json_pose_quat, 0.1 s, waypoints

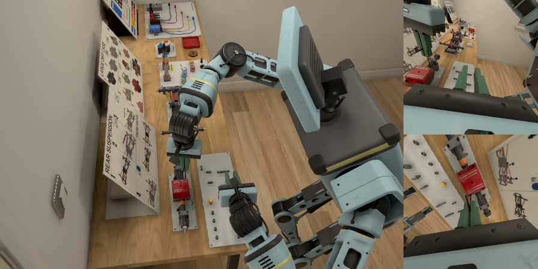R 564 -28 151, 1 0 -100, 97 -23 1, 2. L 420 57 188, 1 -96 -28, -100 -1 -1, 16. Base. Camera 604 755 1147, -8 -68 -73, -99 12 0
{"right": {"position": [0.564, -0.028, 0.151], "rotation": [0.001, 0.783, 0.622, 0.003], "gripper": 0.002}, "left": {"position": [0.420, 0.057, 0.188], "rotation": [0.421, 0.567, -0.564, 0.429], "gripper": 0.016}, "base": [0.000, 0.000, 0.000]}

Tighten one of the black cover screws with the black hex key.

{"right": {"position": [0.564, -0.029, 0.154], "rotation": [0.004, 0.686, 0.728, -0.003], "gripper": 0.000}, "left": {"position": [0.419, 0.057, 0.188], "rotation": [0.423, 0.564, -0.563, 0.430]}, "base": [0.000, 0.001, 0.000]}
